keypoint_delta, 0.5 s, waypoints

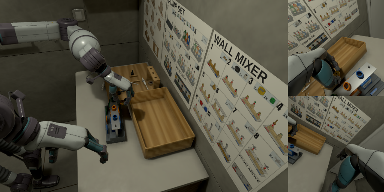R -183 501 264, 0 100 0, 99 0 11, 119, tips 21 -14 152, 30 130 154, 6 130 154. L -98 654 652, -1 100 0, -100 -1 0, 17, tips 22 -39 153, 34 -77 155, 9 -77 154. Camera 1711, 2 69 72, 100 -2 0

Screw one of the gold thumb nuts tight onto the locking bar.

R500500500500501500500500500t500500500i500500500m500500500 L481489390514499498484499504t500490498i499505499m500506498
